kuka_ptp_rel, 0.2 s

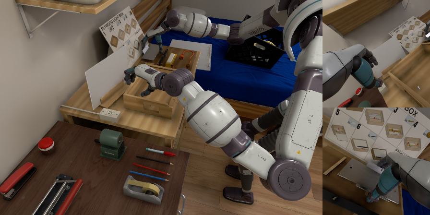R joints 56 37 -26 89 37 -67 19, 835 -319 38, 3 7 -100, 100 5 3, 105, tips 21 -6 154, 33 123 155, 9 118 155. L joints 25 49 2 123 49 -47 6, 681 331 198, 47 -18 -86, -81 30 -50, 55, tips 21 -20 153, 30 -96 154, 6 -96 154. Torso joints 477. Base. Camera 379 1039 764, 20 -72 -66, -95 -30 4

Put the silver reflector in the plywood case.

R: PTP_REL {A1 0.61, A2 0.18, A3 -0.02, A4 0.77, A5 -0.04, A6 -1.31, A7 0.31}
R: GRIP(90.5)
L: PTP_REL {A1 -0.05, A2 0.01, A3 0.04, A4 0.02, A5 0.02, A6 0.03, A7 -0.01}
L: GRIP(55.0)
